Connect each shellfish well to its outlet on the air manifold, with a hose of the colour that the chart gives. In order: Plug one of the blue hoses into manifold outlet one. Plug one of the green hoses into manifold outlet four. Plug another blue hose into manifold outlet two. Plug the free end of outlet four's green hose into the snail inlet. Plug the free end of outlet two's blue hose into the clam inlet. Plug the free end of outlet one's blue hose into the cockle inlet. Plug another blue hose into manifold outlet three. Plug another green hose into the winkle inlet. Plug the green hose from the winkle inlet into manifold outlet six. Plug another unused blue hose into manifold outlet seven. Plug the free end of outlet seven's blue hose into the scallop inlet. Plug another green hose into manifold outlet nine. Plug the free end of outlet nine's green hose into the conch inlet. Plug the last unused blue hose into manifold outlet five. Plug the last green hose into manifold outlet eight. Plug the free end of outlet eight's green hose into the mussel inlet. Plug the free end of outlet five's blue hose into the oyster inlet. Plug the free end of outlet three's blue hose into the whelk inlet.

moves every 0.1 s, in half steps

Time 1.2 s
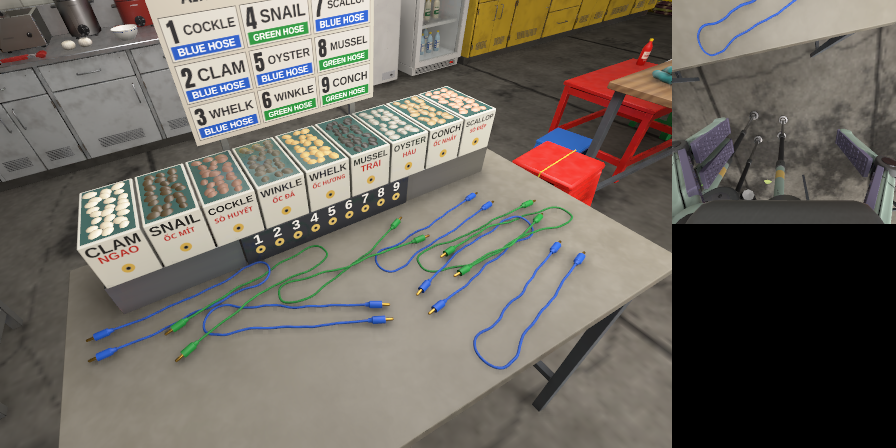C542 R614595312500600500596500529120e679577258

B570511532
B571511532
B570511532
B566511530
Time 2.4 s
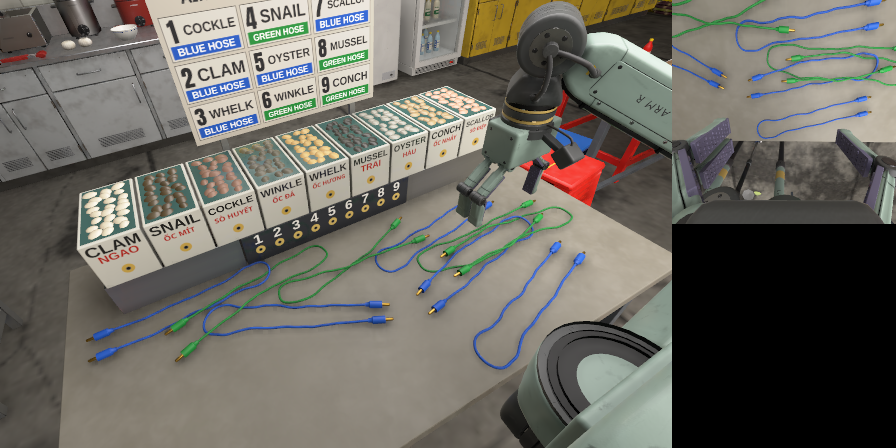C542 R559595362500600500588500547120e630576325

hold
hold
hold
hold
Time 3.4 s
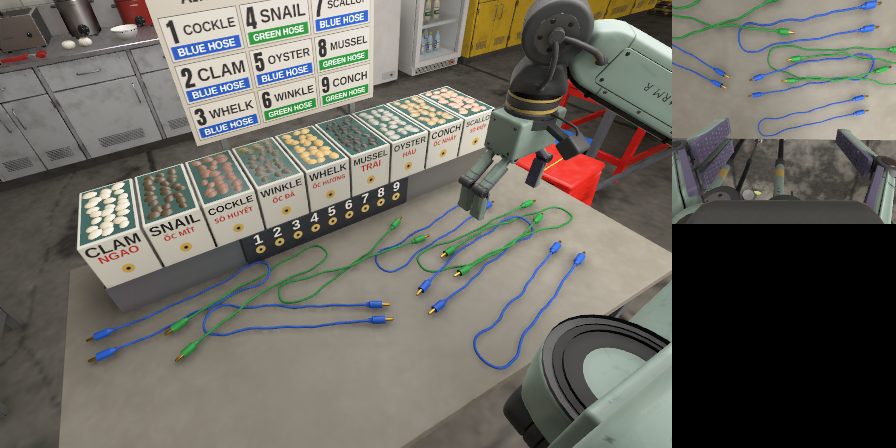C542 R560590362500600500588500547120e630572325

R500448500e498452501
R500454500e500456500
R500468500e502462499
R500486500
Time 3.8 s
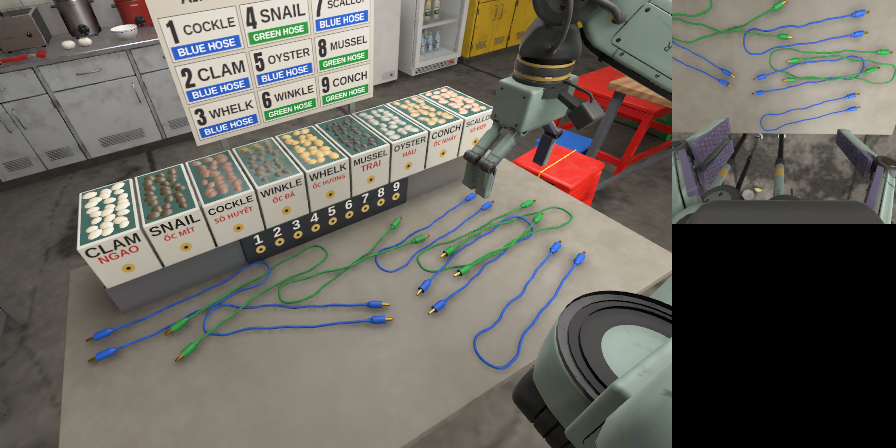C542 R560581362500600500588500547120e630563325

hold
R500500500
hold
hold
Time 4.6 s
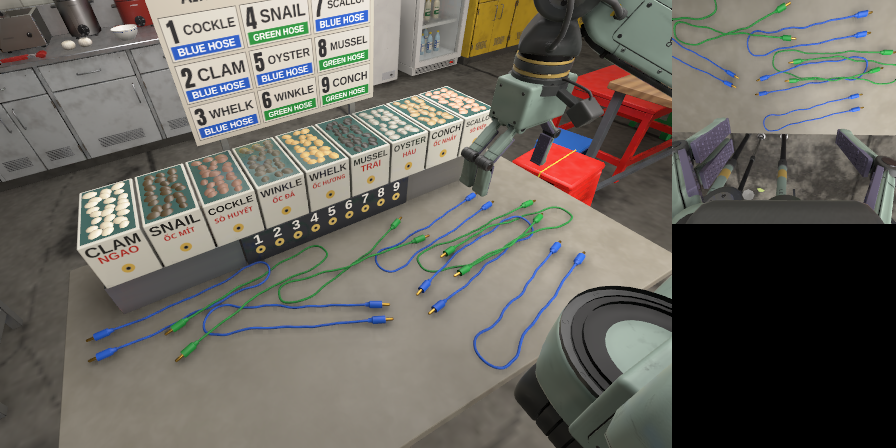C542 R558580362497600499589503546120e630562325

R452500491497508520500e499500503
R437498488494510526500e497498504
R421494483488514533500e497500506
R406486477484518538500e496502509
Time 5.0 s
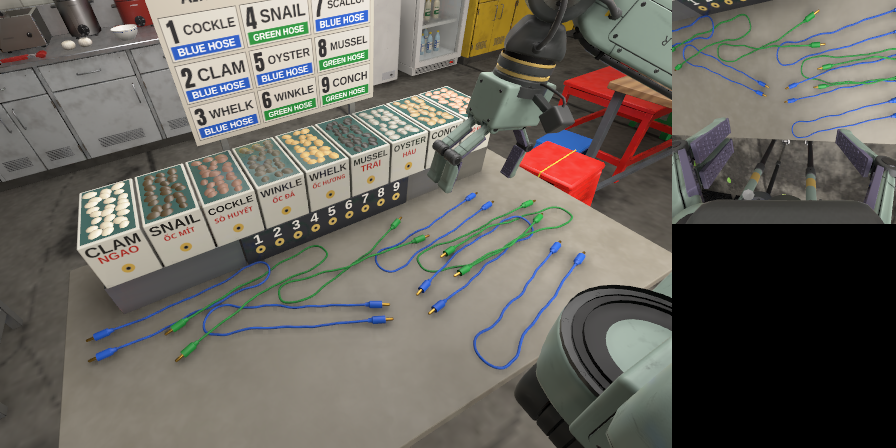C542 R543579359477597494590523537120e629562326

R396476471478522544500e496504509
R386464465472526549500e496504509
R382448461465528553500e497506511
R378430458455532556500e495504512
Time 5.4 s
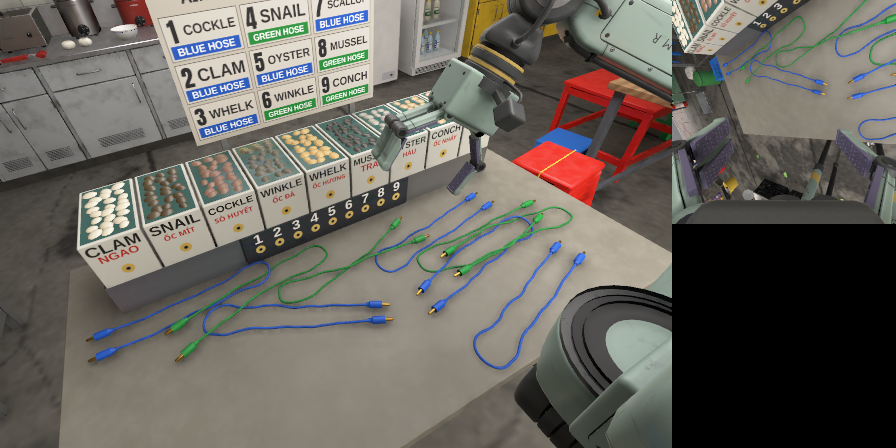C542 R520571351445581482581558511120e628561328

R384414460446536556500e496510514
R391400465436536554500e496510514
R403388475429536554500e496510514
R412376488421536551500e494508514
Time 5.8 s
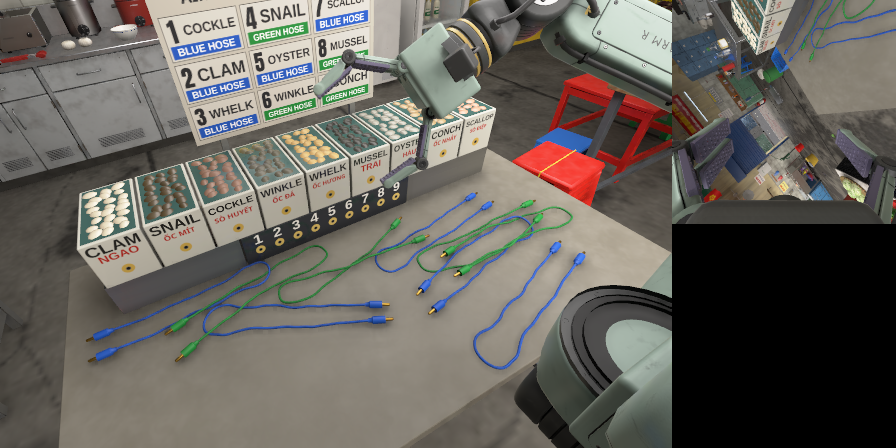C542 R498550344415544471552576460120e626562331

R426370501413536549500e494510514
R442374519409534546500e494512514
R457380539405530544500e495512516
R470390554404528542500
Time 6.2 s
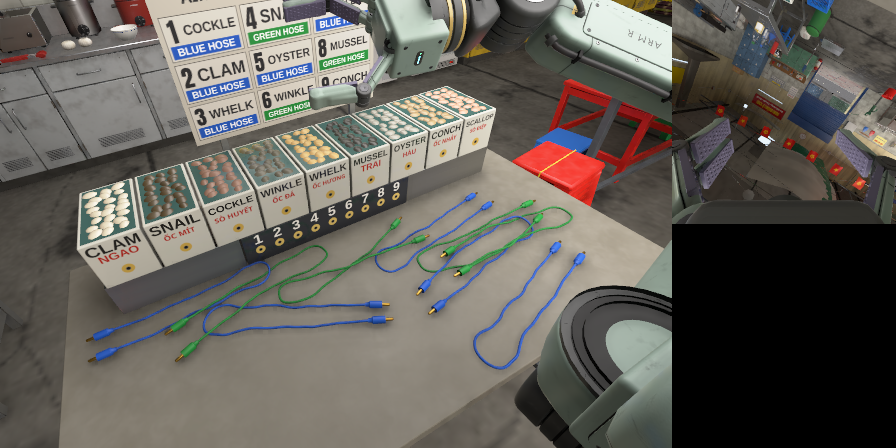C542 R486524349402499479518541411120e624562334

R482406568403526538500
R491426577405524535500
R498442585409522533500
R502462585414520530500
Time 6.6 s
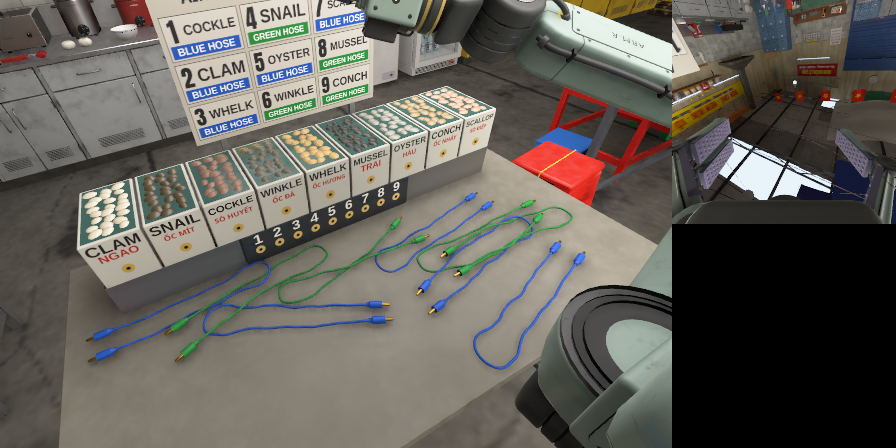C542 R484510365404471506500479402120e622562336

R507480580421518526500
R509494577429516524500
R510502570437514522500
R510510558448512517500
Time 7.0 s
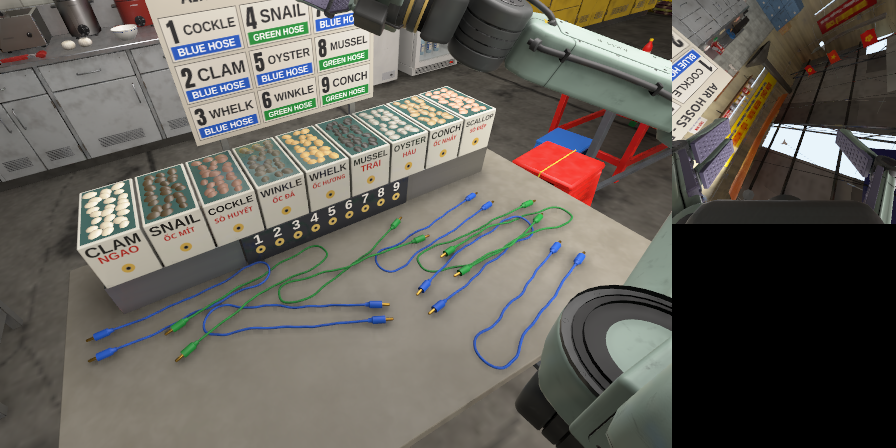C542 R486509380411466531498434424120e621564339

R509512547456512512500
R507512535467510511500
R505510522477506508500
R503508514487504505500
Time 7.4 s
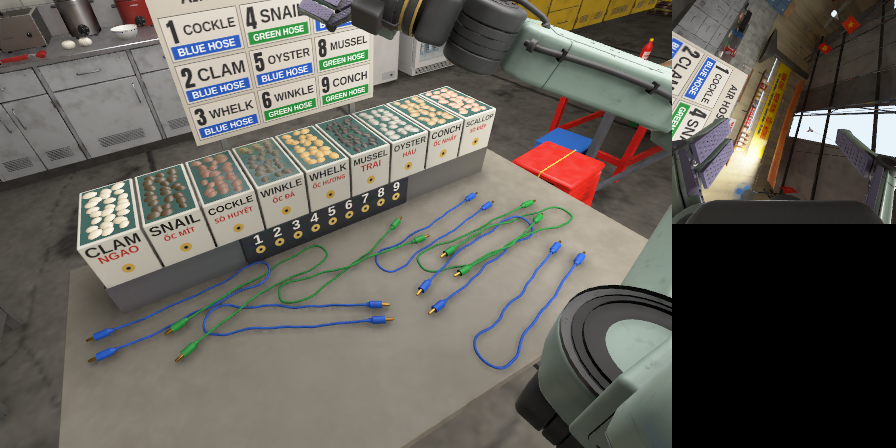C542 R487511387415469543499419441120e620564340

hold
hold
hold
R500500500497500499500
R501504506490500503500
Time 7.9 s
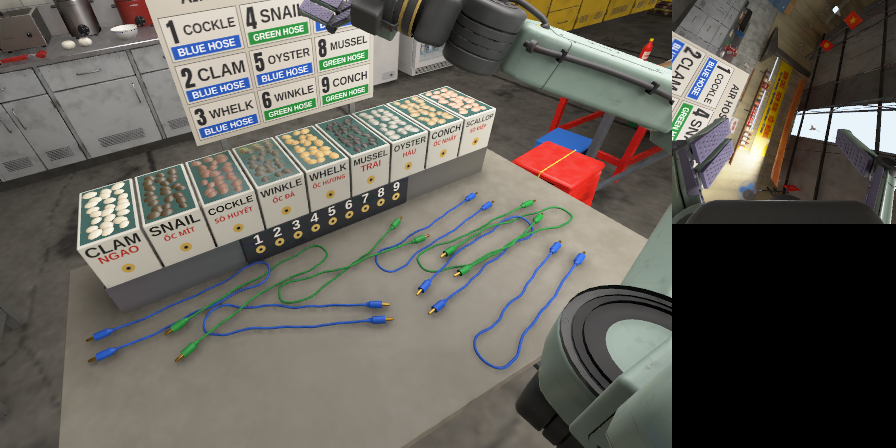C542 R487511387416470544499418442120e620564340

R500514518475502509500
R500528530456502515500e496498505
R502544538439504517500e495494503
R505562543421506522500e492498506
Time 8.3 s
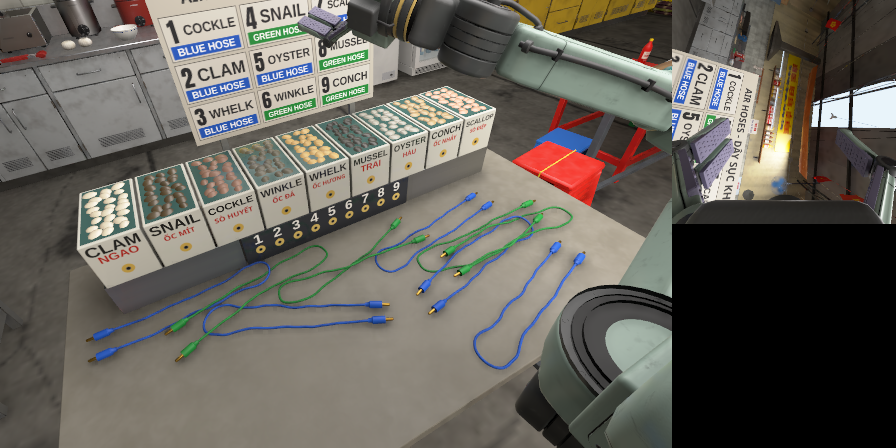C542 R487517393419477554506406468120e619564341

R505586543407510525500e489502513
R504608537396516526500e488502516
R506634524387522526500e484502517
R512654505382530522500e483500516
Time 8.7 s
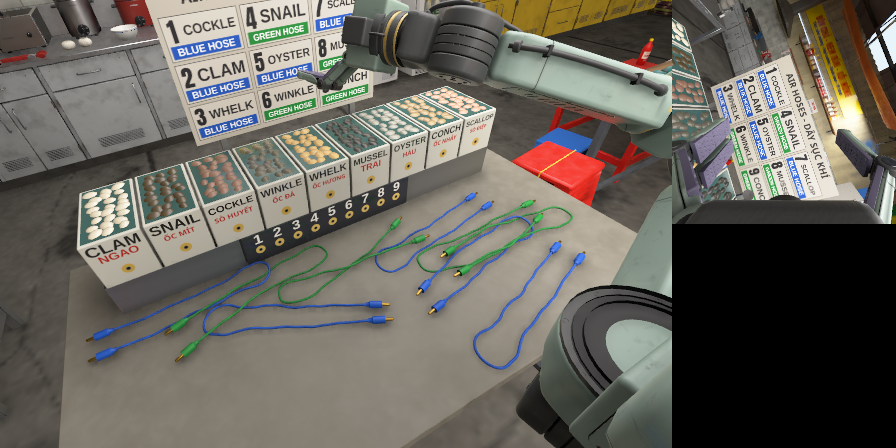C542 R488539400427508568525411537120e617565344

R518668479378536517500
R527668452380542509500
R537660428386548499500e478496518
R548652407392552489500e476496519
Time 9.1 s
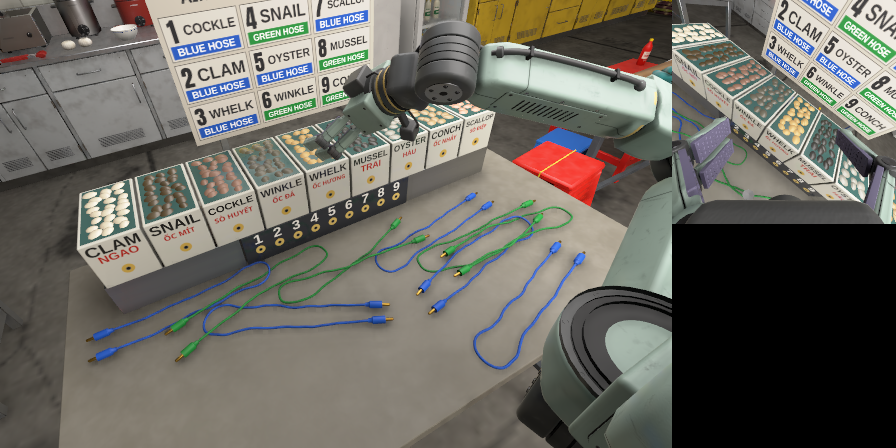C542 R494574391444560558550469581120e613567348

R556628393406550480500e478498518
R565602388417548472500e478498518
R569578391429546468500e479498516
R569556400440540464500e479498516
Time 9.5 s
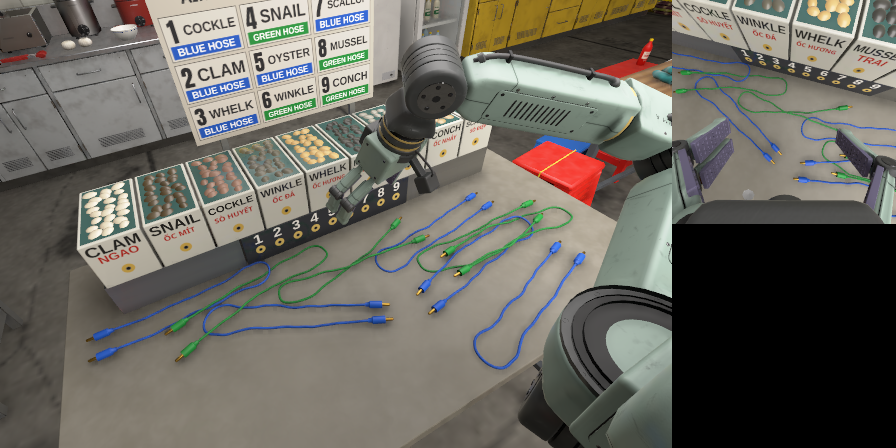C542 R507597369473593525575505565120e610567351

R565536413453532464500e482498514
R555520432465524469500e483496511
R540512452476518476500e487500509
R525506471484512483500e490500507
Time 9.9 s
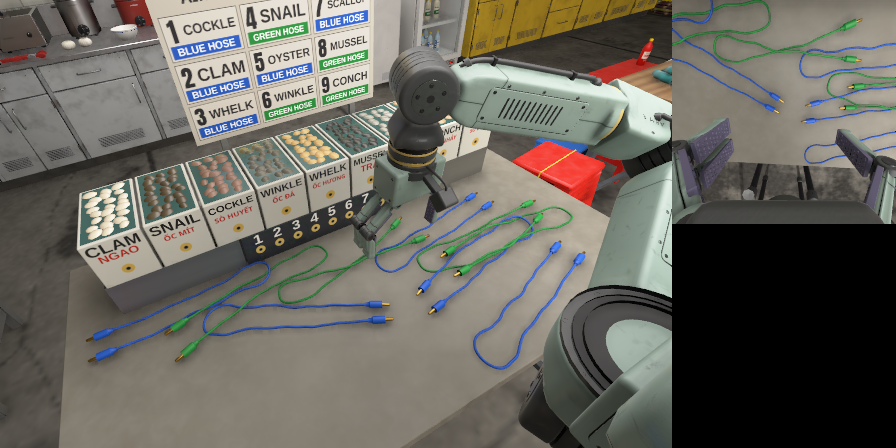C542 R519602354496600503587502548120e608567353

R510502490
hold
hold
R497504499500484500460e504484491
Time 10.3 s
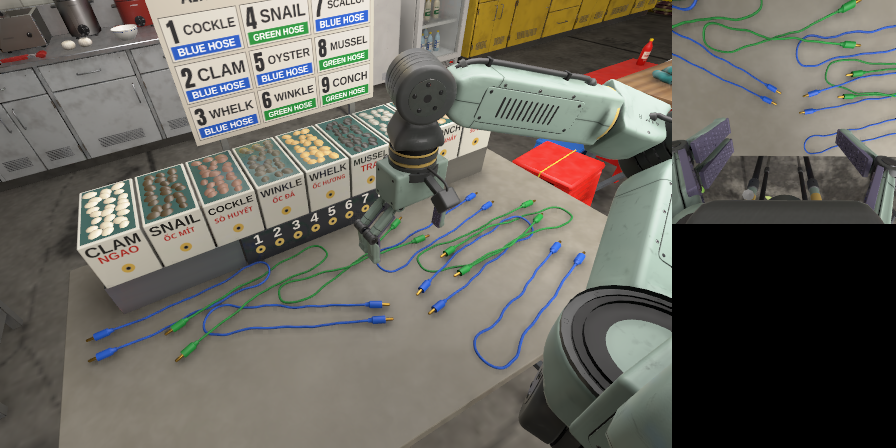C542 R520602353500600500589500547120e607567353

R495508498502466499460e502482492
R492512498503444501460e502484492
R489516497502428504460e500510504
R489520497502414504460e499516507
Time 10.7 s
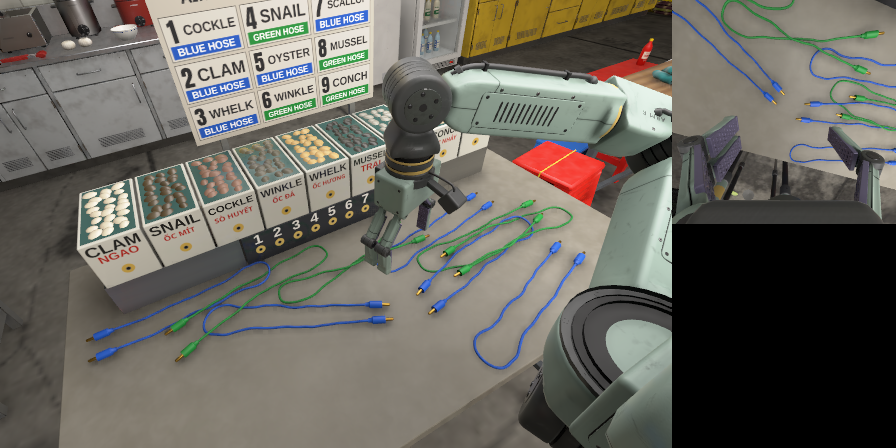C542 R519605352499600501565500576102e607565352

R488520495502408504460e497522511
R488522495502402504460e500512504
R486522496500400504460e497524511
R488522495500402504460e498518508
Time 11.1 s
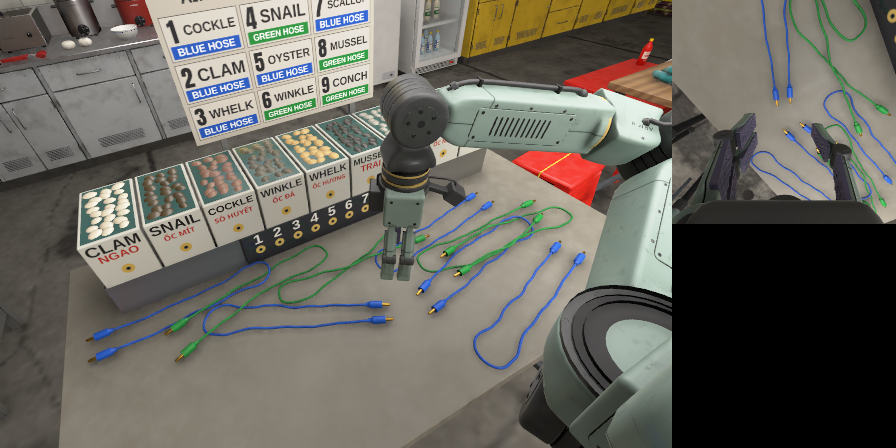C542 R516609351496600500502500600065e607570354

R488522495500402504464e491528514
R488520495497402504500e491524514
R488522495497402504500e483524516
R488522495497402504500e489516513
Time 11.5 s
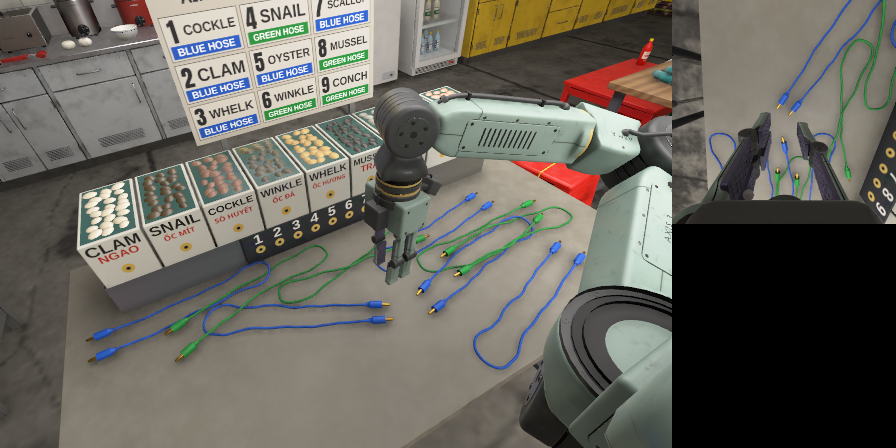C542 R514614350495600495435501576030e605575357

R488522495497402504500e482514514
R488522495496400502500e476506515
R488520495496402502500e474504516
R490522494496402500500e477490512
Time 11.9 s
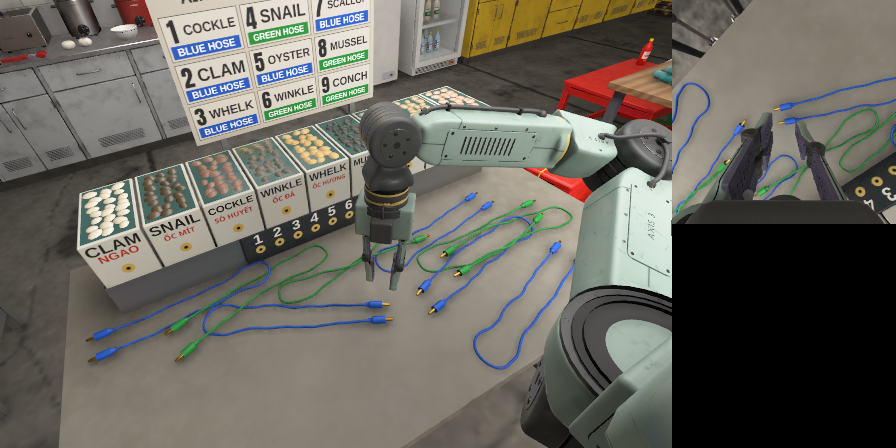C542 R511619349499599490401500515029e600577360

R490522494496402500500e470498516
R488522495497400499500e469488514
R488522495497400499500e465488514
R488522495496400497500e465478512
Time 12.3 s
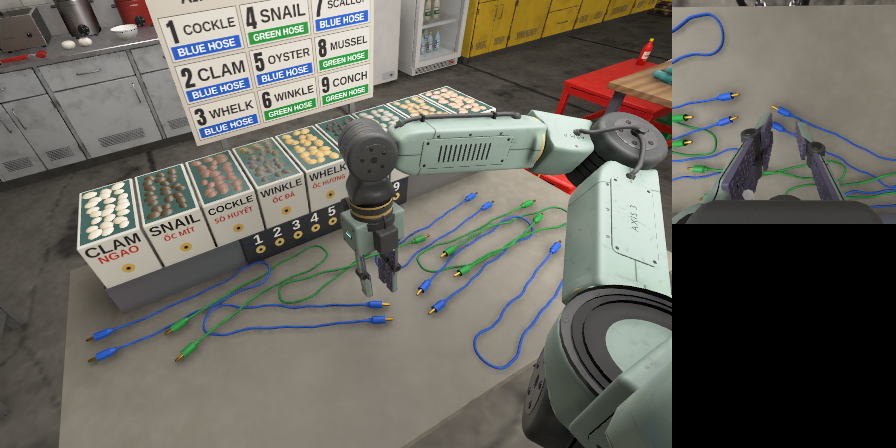C542 R509623348507599489415501447029e594574363

R489520497496402497500e463496515
R489520497496406497500e465488512
R489522497499414498500e469492510
R492526498499422498500e472504511
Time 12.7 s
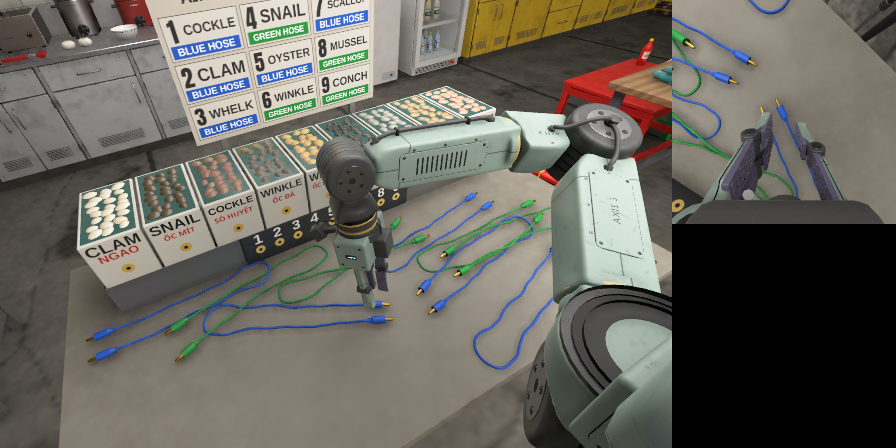C542 R507628347515599495468500405029e586572366

R492532498499432498500e475522513
R495538498499456498500e483524511
R497536499500478500500
R500522500500492500500
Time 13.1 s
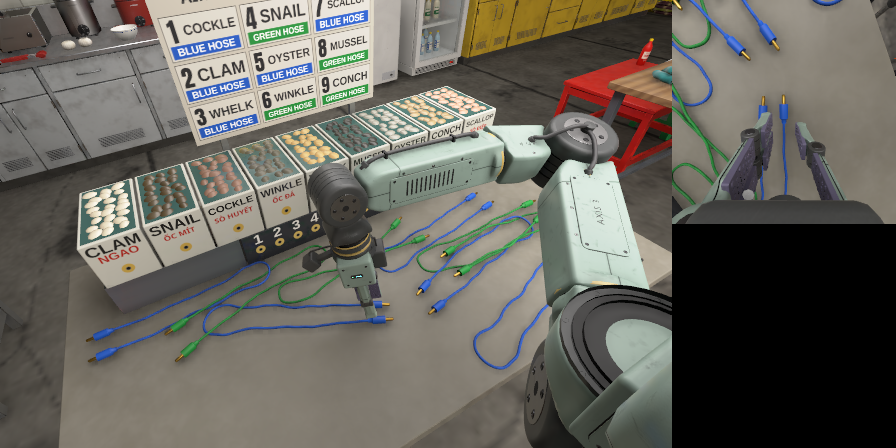C542 R506635347518598500502500400029e583577368

hold
hold
hold
R500516500
R500534500500502500500
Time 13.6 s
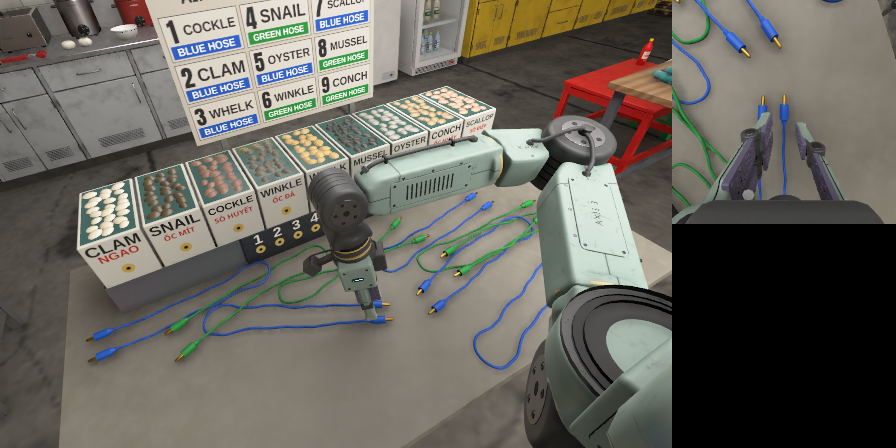C542 R506637347518598500503500400029e583578368

R499542498
R499538498
R500534500501500502500e503512501
R500530500
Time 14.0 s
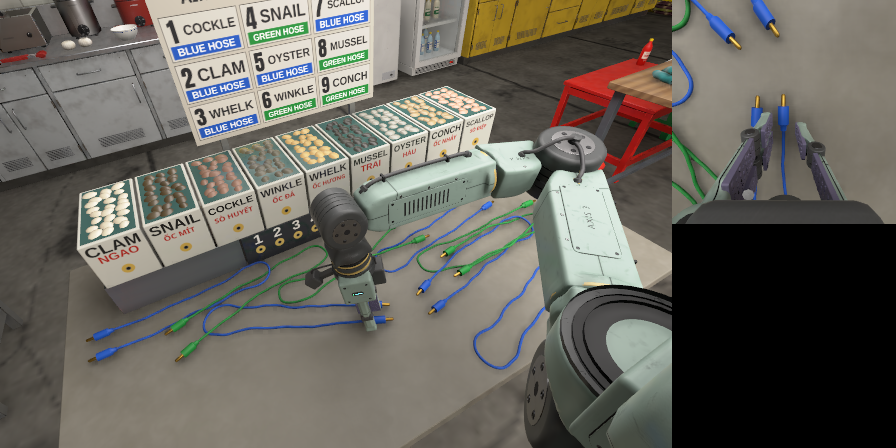C542 R506646346517598500502500400029e582582369

R500516500
hold
R500506500500500500471
hold
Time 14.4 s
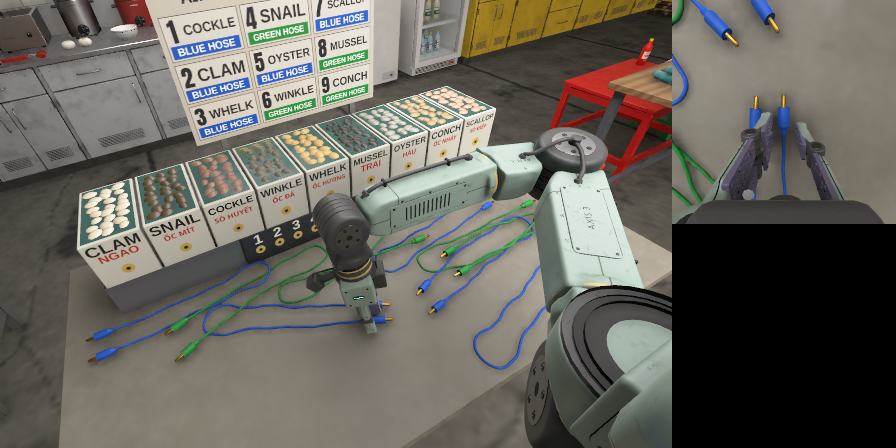C542 R506647347517599501502501400028e583583369

hold
hold
hold
hold
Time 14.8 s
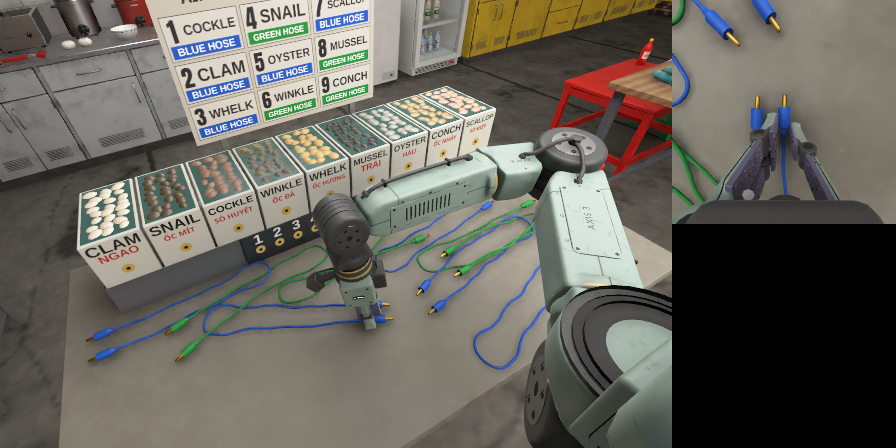C542 R506647347517599502502501400014e583583369

hold
hold
hold
hold
R501490497
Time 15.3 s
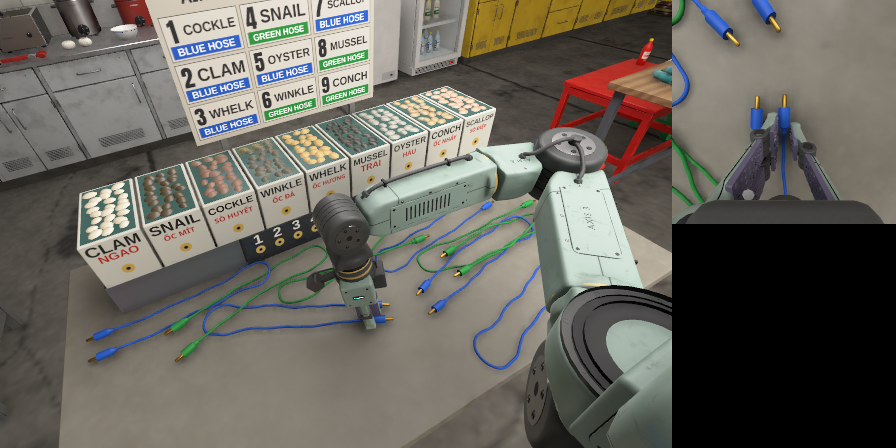C542 R506647347517599502502501400014e583583369

R501474497
R500458500
R500450500
R500456500e497472495
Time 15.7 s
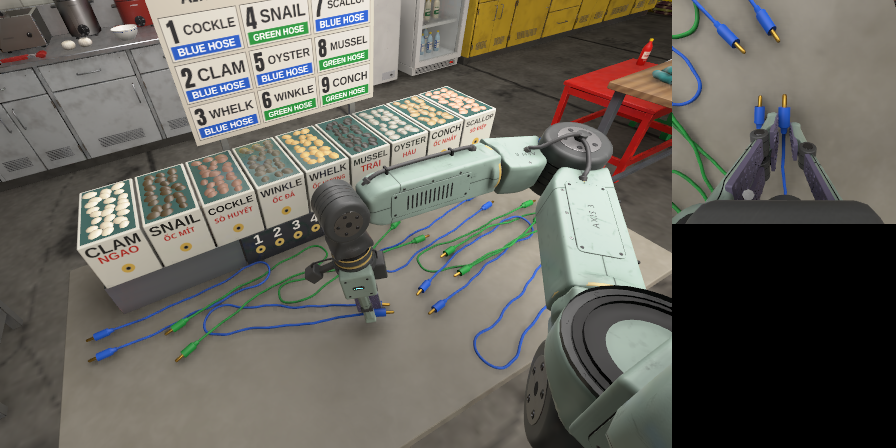C542 R506639346517599501502500400014e583580368

R500468500
R500482500
hold
hold
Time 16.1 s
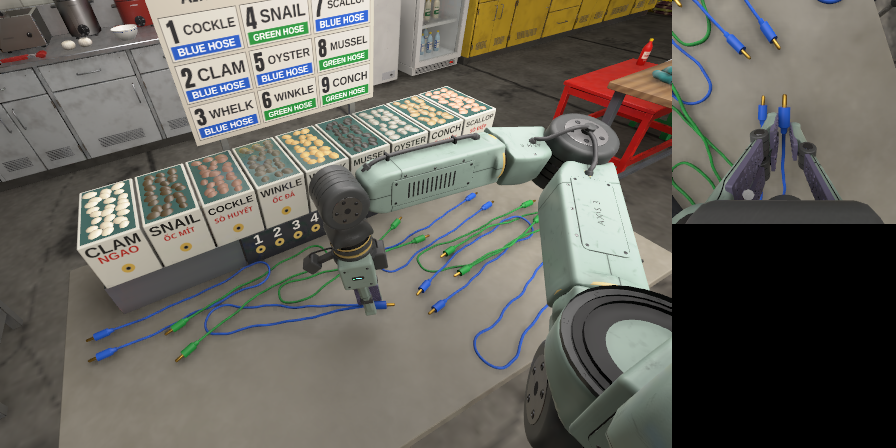C542 R506635346517599501502500400014e583577368

hold
R495492503500512500500
R488486504500528500500
R481488508500550500500e488482499
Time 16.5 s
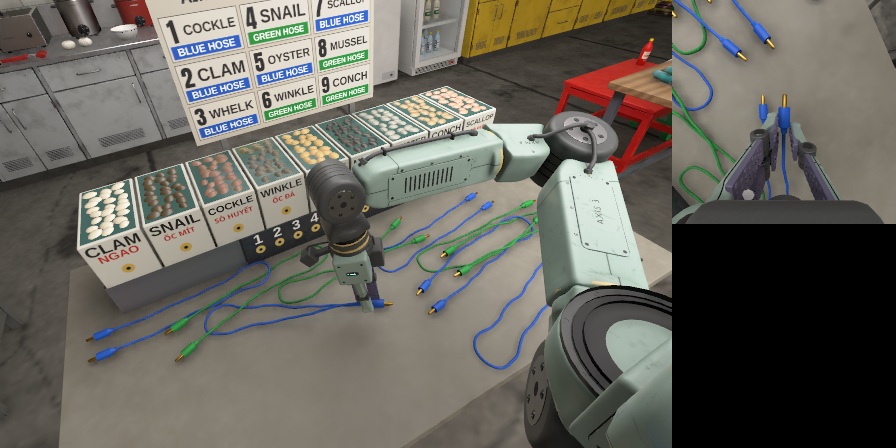C542 R504633347517599498489500401014e582576368

R477494508499566498500e487480500
R472498511500578500500e486480499
R470500511500584500500e490484498
R468502512500586500500e492484498
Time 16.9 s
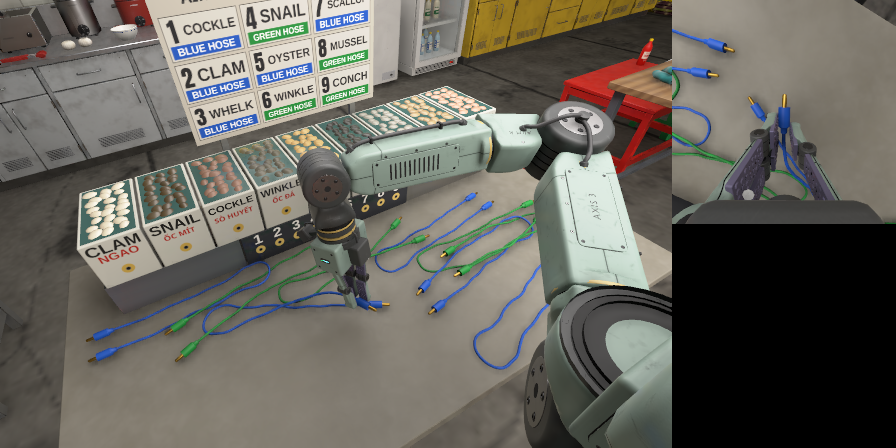C542 R498633349514598489437500423014e579572368

R468502512500588500500e496486497
R468502512500588500500e498484496
R468500512500590500500e502482495
R468500512501588502500e501480493
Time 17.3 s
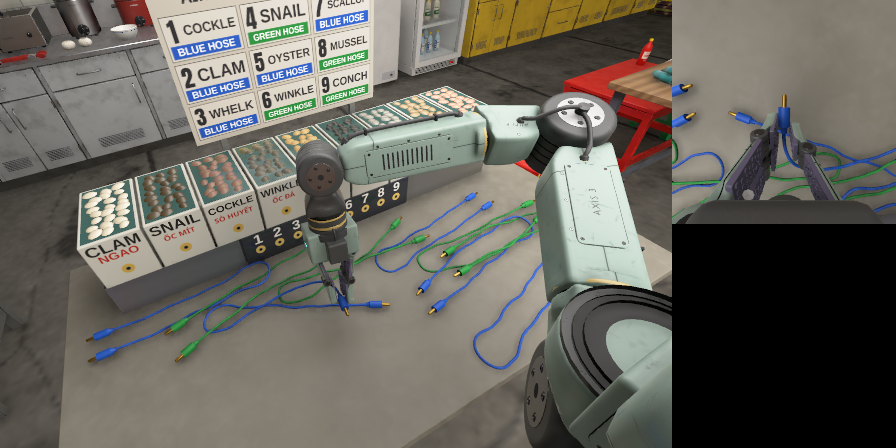C542 R491633352505598482403501477014e578568367

R466502513501588502500e502480492
R468502512500588500500e503490496
R468500512500588500500e504508503
R467500515501588502500e500502500
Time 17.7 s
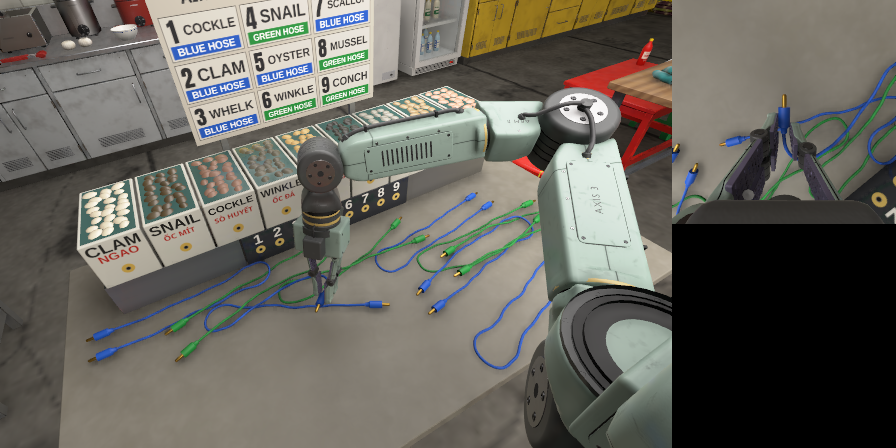C542 R484633354494598483408501539014e578566366

R467502515501588502500e500502500
R469500514501588502500e496500500
R468500512498590501500e494496501
R466500513498590501500e487504505
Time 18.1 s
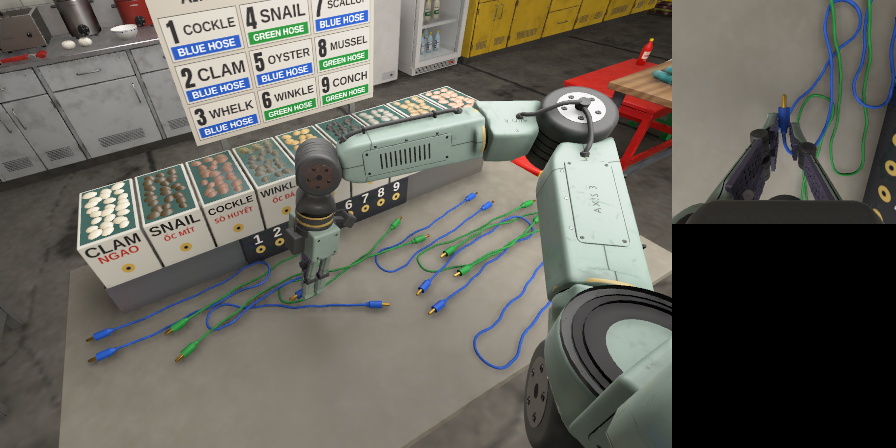C542 R478634357485598490450501586014e578566366

R467502515501588502500e483496502
R469502514501590502500e480500504
R471500513501588502500e472494503
R469500514500588500500e464506510
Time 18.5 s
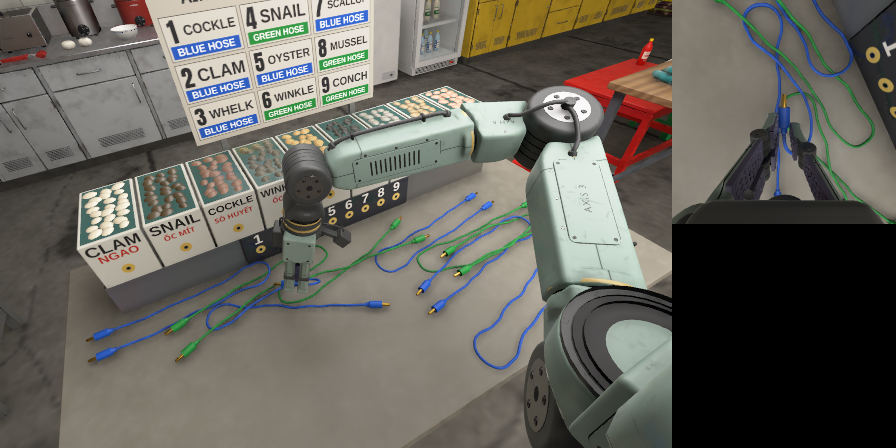C542 R471634360481598502511500599014e573566367

R468502517502588499500e457502509
R470502516501588502500e454502507
R474500514501582502500e454508507
R473504517500574500500
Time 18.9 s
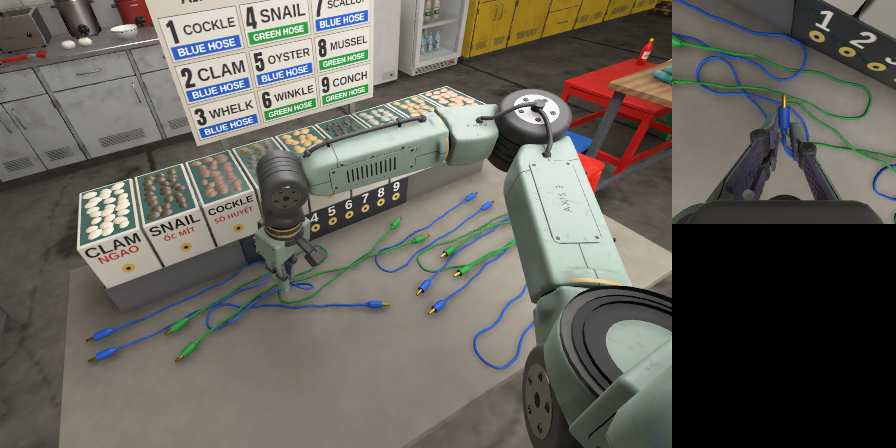C542 R465634363485598513567500574014e564567369

R471510522502564499500
R469518539503550501500
R465524553501536502500
R470526550500520500500
